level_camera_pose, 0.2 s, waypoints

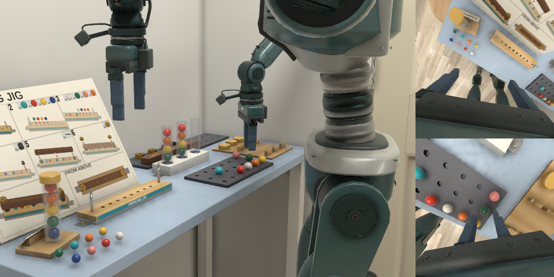R 123 375 1523, 0 100 0, -20 0 98, 35. L -150 181 1029, 0 100 0, 20 0 98, 110. Base. Camera 431, 0 23 97, 100 0 0
R531594631500600500480500598035 L463545507500600500520500598110 B500500500

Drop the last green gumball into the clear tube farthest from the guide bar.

R531596631500600499480501598035 B500500501
